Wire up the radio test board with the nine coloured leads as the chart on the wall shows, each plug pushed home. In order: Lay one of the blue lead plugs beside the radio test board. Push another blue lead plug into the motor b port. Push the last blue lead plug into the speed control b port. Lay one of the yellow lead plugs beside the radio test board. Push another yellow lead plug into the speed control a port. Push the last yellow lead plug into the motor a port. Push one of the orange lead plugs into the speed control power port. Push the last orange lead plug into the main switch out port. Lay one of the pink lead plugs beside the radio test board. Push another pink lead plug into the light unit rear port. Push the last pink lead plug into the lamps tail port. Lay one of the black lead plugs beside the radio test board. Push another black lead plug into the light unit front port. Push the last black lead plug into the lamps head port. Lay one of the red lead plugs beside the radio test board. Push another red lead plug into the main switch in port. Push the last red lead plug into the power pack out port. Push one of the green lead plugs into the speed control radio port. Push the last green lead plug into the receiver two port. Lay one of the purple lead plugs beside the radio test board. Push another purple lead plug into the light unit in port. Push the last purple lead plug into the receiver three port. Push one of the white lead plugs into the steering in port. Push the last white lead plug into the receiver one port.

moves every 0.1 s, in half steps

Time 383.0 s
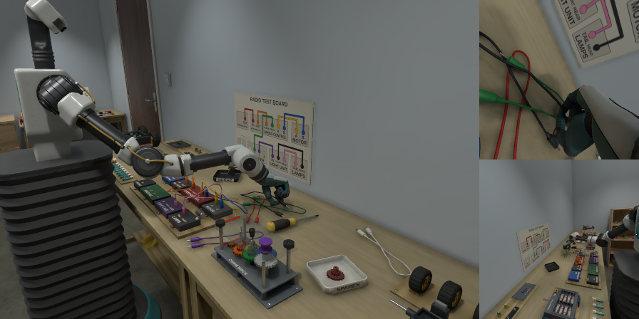C518 R531631506528593475567500575000t517544604i519553606m507544567r490540560l479540554e423583491

Rt500501503
Rt501502499i501497499l500500504
Rt503513491i503487491m500501499r500501499l500500499
R497494499t504521484i504480484m500500497r500500497l501500497
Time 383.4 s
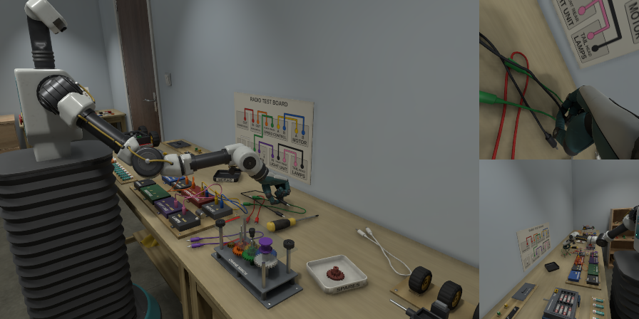C518 R531631506528593475567500575000t517544605i519553608m506543573r490540565l478539559e423583491

Rt505523482i505478482m500500497r500500497l501500497
Rm500500497r500500497l501501497
Rl500500498
R504488494t504518486i504482486
